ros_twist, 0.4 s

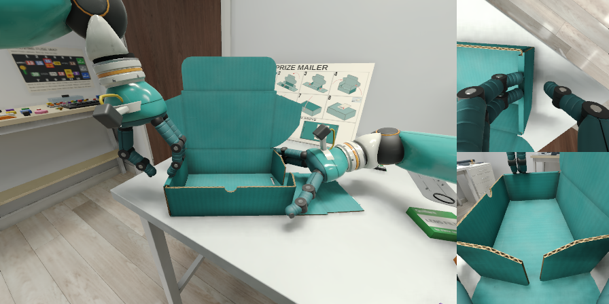R 490 -111 39, 3 95 -31, 100 -4 0, 126, tips 0 -98 129, 12 98 132, -12 98 132. L 470 106 86, -1 -18 -98, 4 98 -18, 26, tips 0 22 146, 12 -20 146, -12 -20 146. Base. Head -3 27. Camera 197 -5 252, 89 -5 -45, -5 -100 0

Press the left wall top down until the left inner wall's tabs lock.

right_twist: {linear: {x: 0.001, y: 0.000, z: 0.001}, angular: {x: 0.00, y: 0.00, z: 0.00}}
right_gripper: {position: 0.126}
right_thumb: {thumb_x: 0.000, thumb_y: 0.011, thumb_z: 0.016}
right_index: {index_x: 0.000, index_y: -0.018, index_z: 0.018}
right_middle: {middle_x: 0.000, middle_y: -0.017, middle_z: 0.019}
left_twist: {linear: {x: 0.000, y: 0.000, z: 0.000}, angular: {x: 0.00, y: 0.00, z: 0.00}}
left_gripper: {position: 0.032}
left_thumb: {thumb_x: 0.000, thumb_y: 0.000, thumb_z: 0.000}
left_index: {index_x: 0.000, index_y: 0.000, index_z: 0.000}
left_middle: {middle_x: 0.000, middle_y: -0.003, middle_z: -0.002}
cmd_vel: {linear: {x: 0.000, y: 0.000}, angular: {z: 0.000}}
head: {pan: 0.00, tilt: 0.00}
